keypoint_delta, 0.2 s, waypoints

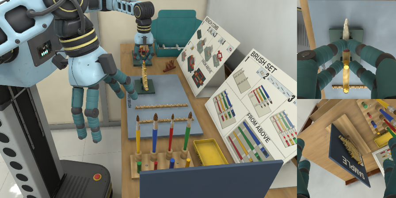R -73 278 352, 26 97 -4, 46 -9 88, 112, tips 19 -66 131, 19 66 131, -19 66 131, -19 -66 131. L -14 443 964, 0 100 1, 99 0 10, 0, tips 19 7 130, 19 -7 130, -19 -12 131, -19 12 131. Base. Camera 583, 1 57 82, 100 -2 0

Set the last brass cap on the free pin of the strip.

R500500500r500500500 L500500500t500500499i500501500m500505498r500495498 B500500500
